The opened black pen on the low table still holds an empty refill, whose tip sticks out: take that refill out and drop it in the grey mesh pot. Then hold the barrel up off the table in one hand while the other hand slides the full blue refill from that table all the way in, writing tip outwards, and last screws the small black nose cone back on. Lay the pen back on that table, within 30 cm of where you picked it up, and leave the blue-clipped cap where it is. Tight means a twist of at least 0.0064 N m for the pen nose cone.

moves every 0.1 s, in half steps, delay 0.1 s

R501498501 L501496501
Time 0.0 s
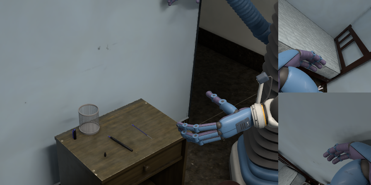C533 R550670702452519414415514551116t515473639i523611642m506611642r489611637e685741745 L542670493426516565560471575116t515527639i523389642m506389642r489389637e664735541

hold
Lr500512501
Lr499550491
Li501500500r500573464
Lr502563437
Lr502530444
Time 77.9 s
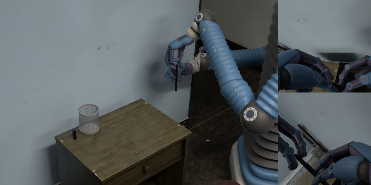C533 R546746664483499401401500517006t516531644i524552642m507552641r490536558e696742740 L546728663502600497600498502014t515471644i523443642m506442642r492468571e606718555

Li500501500m500501500
Li500501500m500501500
Li500501500m500501500
Li500501500m500501500
Li500501500m500501500
Li500501500m500501500
Li500501500m500501500
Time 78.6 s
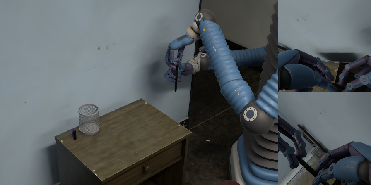C533 R546746664483499401401500517006t515531644i524552642m507552642r490536558e696742740 L546728663502600497600498502009t515469644i523446642m506445642r492468571e606718555

Li500501500m500501500
Li500501500m500501500
Lt501497500i500501500m500501500
Rt502516499m499492496 Li500501500m500501500
Lt501497500i500502500m500501500
Lt500497500m500501500
Lt500498500m500502500
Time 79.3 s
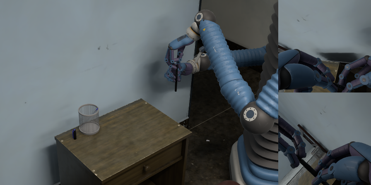C533 R546746664483499401401500517006t515531644i524552642m507552642r490536558e696742740 L546728663502600497600498502006t516467644i523447643m506446642r492468571e606718555

Li499502499
Lt500499499
Li499502499
hold
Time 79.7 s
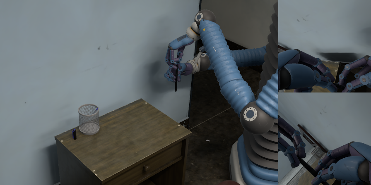C533 R546746664483499401401500517006t515531644i524552642m506552642r490536558e696742740 L546728663502600497600498502004t515467644i523447642m506448642r492468571e606718555

Lt501496500
Lt501495500
hold
hold
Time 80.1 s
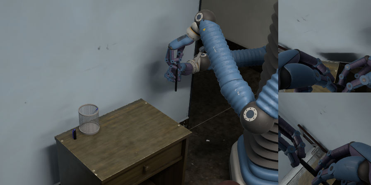C533 R546746664483499401401500517006t515531644i525553642m506552642r490536558e696742740 L546728663502600497600498502003t516465644i523447642m506448642r492468571e606718555

L501498499500518500500
L501498499500538500500
L501496496501558499500e487466438
L501496496503570497500
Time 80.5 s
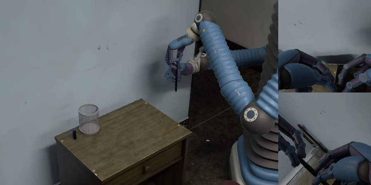C533 R546746664483499401401500517006t515532644i525553642m506552642r490536558e696742741 L546729663502600496599497485002t516465644i523447642m506448642r492468571e605715548

L498496496503576497500
L500498497503578497500
L500496497504578496500
L498496496504578496500
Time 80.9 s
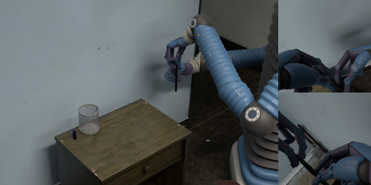C533 R546746664483499401401500517006t515532644i525553642m506552642r490536558e696742740 L545729662502600496581496442002t516465644i523447642m506448642r492468571e602708538

L497496497504578496500
L497496497503578497500
L497496500503578497500
L497496500504578496500
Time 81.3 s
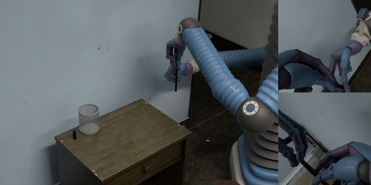C533 R545746663483499401401500517006t515531644i525553642m506552642r490536558e696742740 L545729661502600496531496405002t516465644i523447642m506448642r492468571e594695530

L497496500504578496500
L497496500503578497500
L499496501503578497500
L499498501501576496500
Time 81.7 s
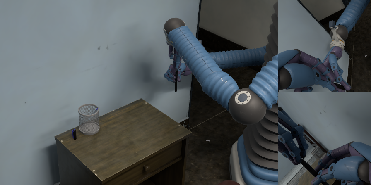C533 R545746663483499401401500517006t515532644i525553642m506552642r490536558e696742740 L544729661502600497476497403002t516465644i523447642m506448642r492468571e586688533

L497496503501576496500
L497496503500578497500
L499496504501578499500
L499496504501576499500
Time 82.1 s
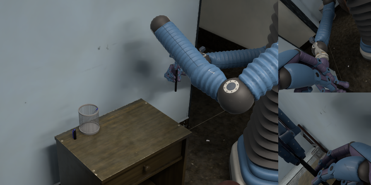C533 R545746663483499401401500517006t515532644i525552642m506552642r490536558e696742740 L544729662502600497434499425002t516465644i523447642m506448642r492468571e580686541

L500498503500576497500e460474561
L500496503500578497500e455464560
L500496506501578499500e445436553
L500496506501576499500e437408547
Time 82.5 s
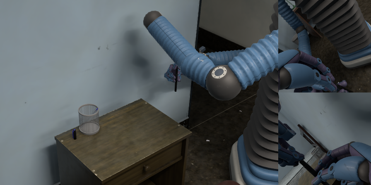C533 R546746664483499401401500517006t515532644i524552642m506552642r490536558e696742740 L543729662503600498402502478002t516464644i523447642m506448642r492468571e569676555

L500494503501576499500e435388549
L501496501500576497500e441386554
L503496503500576497500e447384560
L503498503501578499500e453384565
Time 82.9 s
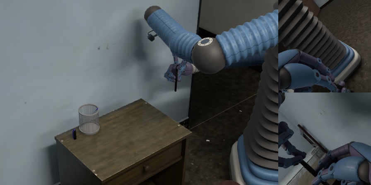C533 R545746664483499401401500517006t515532644i525552642m506552642r490536558e696742740 L543729663502600497405503532002t516464644i523447642m506448642r492468571e556653565

L503496503501578499500e463388564
L503496503501576499500e471396566
L504496501501576499500e481414559
L503496500501574499500
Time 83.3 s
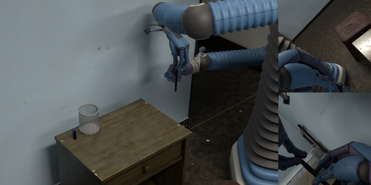C533 R545746664483499401401500517006t515532644i525553642m506552642r490536558e696742740 L544729664502600497437504577002t516464644i523447642m506448642r492468571e550631577

Rm499493497 L503496500500564497500e494468530
L506496500500550497500
L503496500501530499500
L501496499
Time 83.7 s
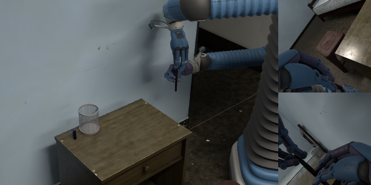C533 R546746664483499401401500517006t515532644i525553642m506553642r490536558e696742741 L544729664503600497474504597002t516464644i523447642m506448642r492468571e549626581

hold
hold
Lt499505500i500499500m500499500
hold
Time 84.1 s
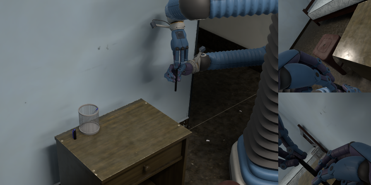C533 R546746664483499401401500517006t515532644i525553642m506553642r490536558e696742741 L544729664503600497476504597002t516464644i523447642m506448642r492468571e549626581

hold
L501496499t499503500i500499500m500499500
Lt499503500i500499500m500499500
Li500499500m500499500
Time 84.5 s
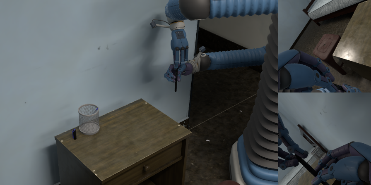C533 R546746664483499401401500517006t515532644i525553642m506553642r490536558e696742741 L544729664503600497476504597007t515469644i523446642m506447642r492468571e549626581

Lt500503500i500499500m500499500
Lt500503500i500499500m500499500
Lt500503500i500499500m500499500
Li500499500m500499500
Li500499500m500499500
Li500499500m500499500
Li500499500m500499500
Li500499500m500499500
L501498499i500499500m500499500
L501498499499490501500i500499500m500499500
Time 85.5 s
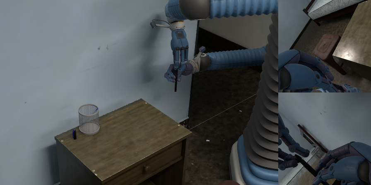C533 R546746664483499401401500517006t515532644i525553642m506553642r490536558e696742741 L544729664503600497476503597015t515473644i523443642m506443642r492468571e549626581

L501498499499472501500m500499500
L499498499500452503500m500499500e504524487
L498498496500436503500
L498496496499428501500e506528473
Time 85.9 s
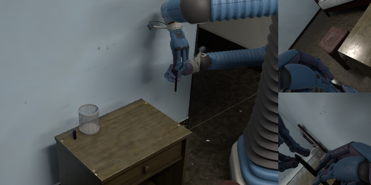C533 R545746664483499401401500517006t515532644i525553642m506553642r490536558e696742740 L544729664502600497448503585016t515473644i523442642m506442642r492468571e550630578

L498498496499426501500
L498496496499424501500e507528463
L500498494499424501500
L498496496500424503500e510522452
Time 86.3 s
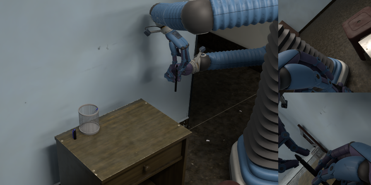C533 R546746664483499401401500517006t515532644i525553642m506553642r490536558e696742740 L543729663502600496411504546016t515473644i523442642m506442642r492468571e551635570

L501498496500424503500
L501496496500424503500e515516440
L503496494500424503500
L501496496500424503500e516512439
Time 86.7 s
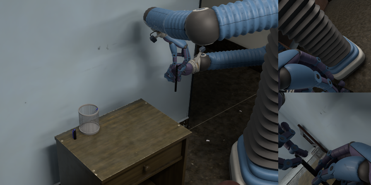C533 R545746664483499401401500517006t515532644i525553642m506553642r490536558e696742740 L543729663502600496400502493016t515473644i523442642m506442642r492468571e554637558

L503498494499426501500
L501496496500426503500e520504434
L503496497500424503500
L504496496500424503500e522496438
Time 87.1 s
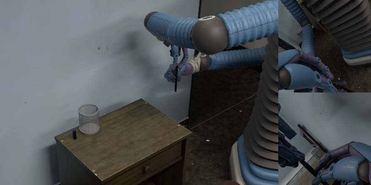C533 R545746664483499401401500517006t515532644i525553642m506553642r490536558e696742741 L543729662502600496419500442016t515473644i523442642m506442642r492468571e558638545

L504498496500424503500
L503496497499424504500e517476450
L504498498499424504500
L506496500500432503500e507456469
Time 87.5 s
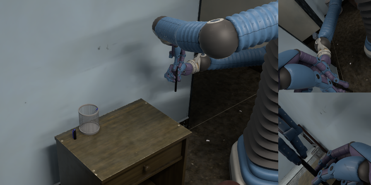C533 R546746663483499401401500517006t515532644i525553642m506553642r490536558e696742740 L544729661503600496461497408016t515473644i523442642m506442642r492468571e562633534

L507496501500444503500
L504494501500462503500
L504496501501482501500
hold
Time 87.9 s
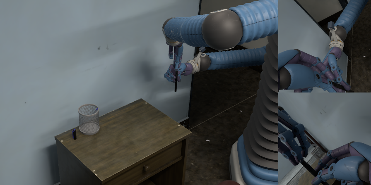C533 R546746663483499401401500517006t515532644i525553642m506553642r490536558e696742740 L544728662502600497489497401016t515473644i523442642m506442642r492468571e562626531

L503498500
Rt501515498i497491497m500492496
Lt501497500i500501500m500501500
hold
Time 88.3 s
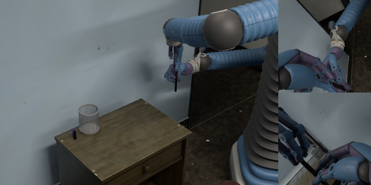C533 R545746663483499401401500517006t515532644i524553643m506553642r490536558e696742741 L544729661502600497489498401016t515473644i523442642m506442642r492468571e562626531

Lt500497500
Lt500498500i500501500m500501500
Li500501500m500501500
Lm500501500
Li500501500m500501500
Li500501500m500501500
Li500501500m500501500
Li500501500m500501500
Li500501500m500501500
Li500501500m500502500
Li500501500
Li500501500m500502500
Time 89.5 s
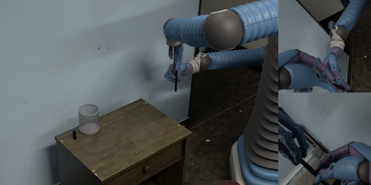C533 R546746663483499401401500517006t515532644i523553643m506553642r490536558e696742741 L544729662502600497489498401008t515469644i523446642m506446642r492468571e562626531

Lt501496500i500502500
hold
hold
hold
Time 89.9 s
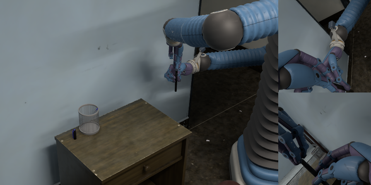C533 R546746663483499401401500517006t515532644i523553643m506553642r490536558e696742741 L544729662502600497489498401004t516466644i523447643m506447643r492468571e562626531

Li500502499m500501499
Lm500502499
hold
Lt500499499
Li500501500
Lt500498499
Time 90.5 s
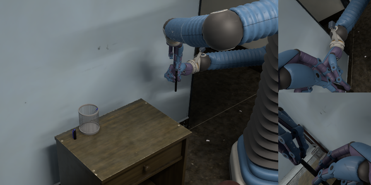C533 R546746663483499401401500517006t515532644i523553643m506553642r490536558e696742740 L544729662502600497489498401004t516467644i523448642m506448642r492468571e562626531

Lt500496500
Lt500495500i499501500
hold
L500496500500502500500
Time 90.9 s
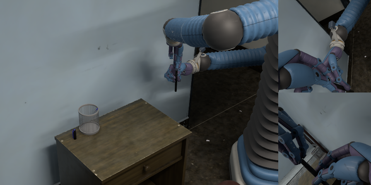C533 R546746663483499401401500517006t515532644i523553643m506553642r490536558e696742740 L544729662502600497489498401002t516464644i523447643m506448642r492468571e562626531

L500498500500518500500
Rt500515499 L500498500500536500500
L500498500501556499500
L499496501501568499500e491542533
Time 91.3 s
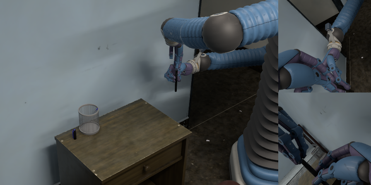C533 R546746663483499401401500517006t515532644i523553643m506553642r490536558e696742740 L544729661502600497477498403001t516464644i523447643m506448642r492468571e562629532

L497498503500574497500
L499496504500576497500e481524556
L500498503501578499500
L499496504501578499500t499500500e478512567
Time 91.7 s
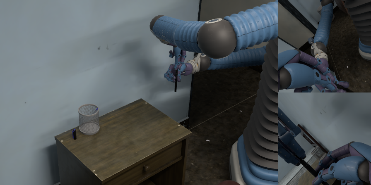C533 R545746663483499401401500517006t514532644i523553643m506553642r490536558e696742740 L544729662502600497427500431001t516463644i523447643m506448642r492468571e559637542

L499498504500576497500
L499496504500576497500t500499499e477498574
L500498503501576499500
L500496503500576500500t500497500e480490571
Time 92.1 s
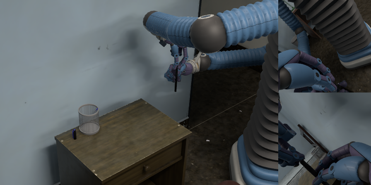C533 R546746663483499401401500517006t514532644i523553643m506553642r490536558e696742740 L543729662503600498404502473002t516465644i523447643m506448642r492468571e556638552

L500496503500576500500
Rt502515499 L502496504500576500500e484486570
L502498504500576500500
L501496501500576500500e488480560
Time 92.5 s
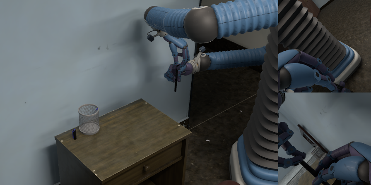C533 R545746664483499401401500517006t514532644i523552643m506553642r490536558e696742740 L543729663503600498406503533001t516464644i523447643m506448642r492468571e552635568

L503498500500576500500
L503496503500576500500e490474551
L503496503500576500500
L504496501501574499500
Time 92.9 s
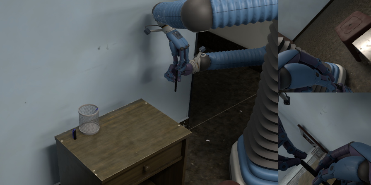C533 R546746664483499401401500517006t515532644i523553643m506553642r490536558e696742740 L544729664503600497437504578001t516464644i523447643m506448642r492468571e550630578

L504498498501564499500e495476528
L504496498500550500500
L501496499500528500500
L501498499500510500500
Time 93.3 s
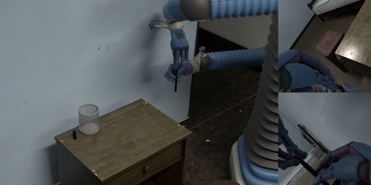C533 R546746664483499401401500517006t514532644i523552643m506553642r490536558e696742741 L544729664502600497474504597001t516464644i523447643m506448642r492468571e549625581

hold
L501496499
hold
hold
Lt499505500i500499500m500499500
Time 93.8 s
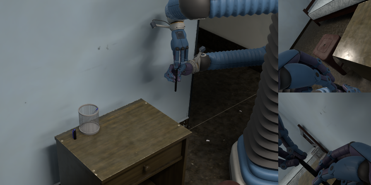C533 R546746664483499401401500517006t515532644i523553643m506553642r490536558e696742741 L544729664502600497476504597001t516464644i523447643m506448642r492468571e549625581

hold
Lt499505500
Lt499504500i500499500m500499500
Li500499500m500499500
Lt499503500i500499500m500499500
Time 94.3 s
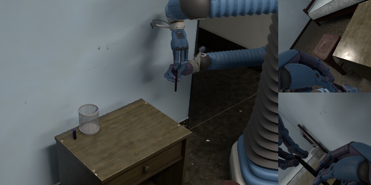C533 R546746664483499401401500517006t515532644i523553643m506553642r490536558e696742741 L544729664502600497476504597008t515470644i523446643m506447642r492468571e549625581

Lt499503500i500498500m500499500
Li500499500m500499500
Lt500503500m500499500
Lt500502500m500499500
Lm500499500
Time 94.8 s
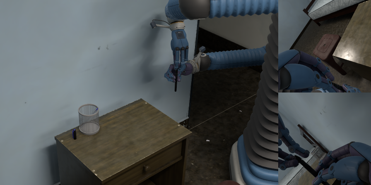C533 R546746664483499401401500517006t515532644i523553643m506553642r490536558e696742741 L544729664502600497476504597013t514473644i523444643m506445642r492468571e549625581

Li500499500m500499500
Lm500499500
Lm500499500
Li500499500m500499500
Rt503515499i499491496 L501498499500490500500i500499500m500499500
L501498499500472500500i500499500m500498500
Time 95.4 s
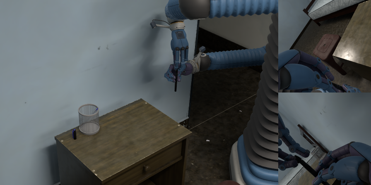C533 R546746664483499401401500517006t515532644i523553643m506553642r490536558e696742741 L544729664502600497476504597015t514473644i523443643m506444642r492468571e549626581

L499498499500454503500i500499500
L498498496500438503500i500499500e505528477
L498496496499428501500
L498496496499424501500e506528467
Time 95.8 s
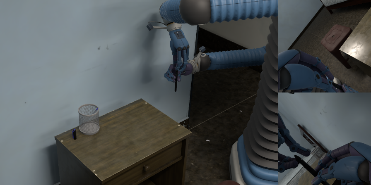C533 R545746664483499401401500517006t516532644i524552643m506552642r490536558e696742740 L544729664502600497443504582017t514473644i523442643m506442642r492468571e550631577

L498498496499424501500
L498498496499424501500
L498496496499424501500e511522450
L501496496500424503500
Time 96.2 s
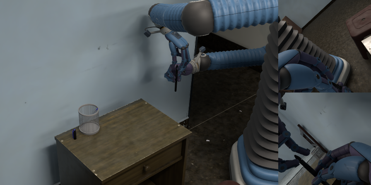C533 R545746664483499401401500517006t516532644i524552643m506552642r490536558e696742741 L543729663503600497408504540017t514473644i523441643m506442642r492468571e552636568

L503496494500424503500e515514440
L503498494500424503500
L501496496500424503500e518512437
L503498494499424501500
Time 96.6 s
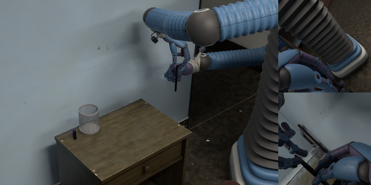C533 R546746664483499401401500517006t516532644i524552643m506552642r490536558e696742740 L543729663502600497401502486017t514473644i523441643m506442642r492468571e555638555

L501496496500424503500e520504434
L503498497500426503500
L503496497500426503500e522494438
L506498497500424503500
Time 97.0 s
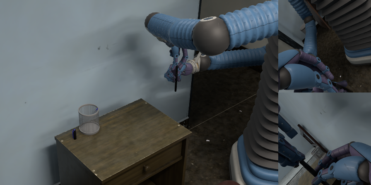C533 R546746664483499401401500517006t516532644i524552643m506552642r490536558e696742740 L543729662503600496422500437017t514473644i523441643m506442642r492468571e559638541

L506496497499424504500e517476450
L506498497499424504500
L504496498500432503500e507460469
L506496500500444503500
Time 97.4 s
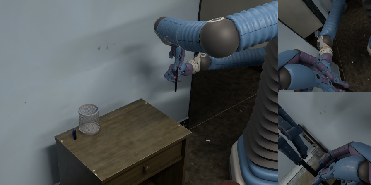C533 R546746663483499401401500517006t516532644i524552643m506552642r490536558e696742741 L544729661502600496467497406017t514473644i523441643m506442642r492468571e562631532

L504496501500462503500
L504494501501482501500
L503496500500494500500
hold
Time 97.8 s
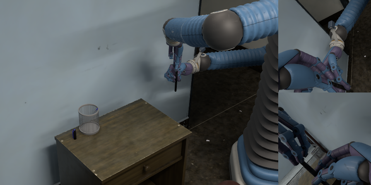C533 R546746663483499401401500517006t516532644i524552643m506552642r490536558e696742741 L544729661502600497489498401017t514473644i523441643m506442642r492468571e562626531

hold
Lt500497500i500501500m500501500
Rt501515499
Lt500497500
Lt501497500i500501500m500501500
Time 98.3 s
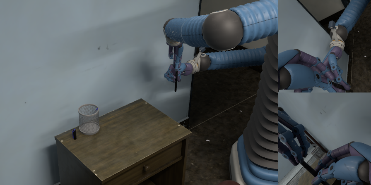C533 R546746663483499401401500517006t515531644i524552643m506552642r490536558e696742741 L544729661502600497489497401013t514471644i523442643m506443642r492468571e562626531

Li500501500m500501500
Li500501500m500501500
Li500502500m500501500
Lm500501500
Li500502500m500501500
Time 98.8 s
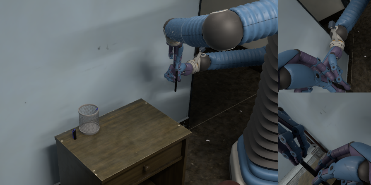C533 R546746663483499401401500517006t515531644i524552643m506552642r490536558e696742741 L544729661502600497489497401010t515469644i523444643m506444642r492468571e562626531

Li500502499m500501500
Li500502499m500501500
Li500502499m500501500
Li500501500m500501500
Lt500497500i500501500m500501500
Li500501500m500501500
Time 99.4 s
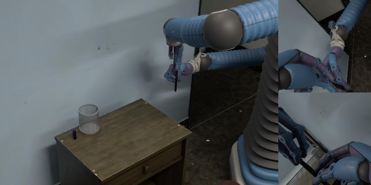C533 R546746663483499401401500517006t515531644i524552643m506552642r490536558e696742741 L544729661502600497489497401008t515469644i523446642m506446642r492468571e562626531

Lt500497500i500502500m500502500
hold
Ri497490496
Li500503499
